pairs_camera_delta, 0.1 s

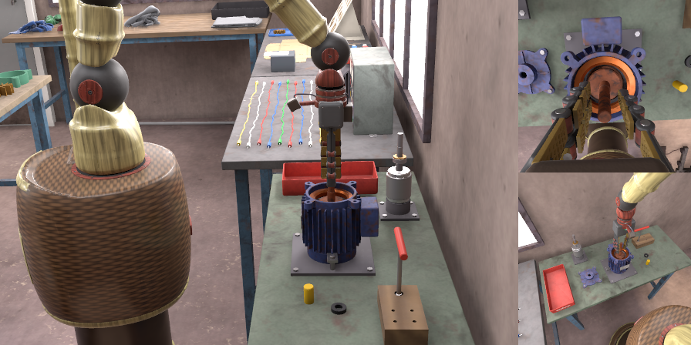R 162 3 1482, 5 92 39, -9 39 -92, 36. Base. Camera 796, -5 -92 -39

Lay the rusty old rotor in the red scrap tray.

position x=+0 y=+0 z=+0 rotation rx=+0.0 ry=+0.0 rz=+0.0 grip=-35 | base forward=+0 left=+0 turn_left=+0.0
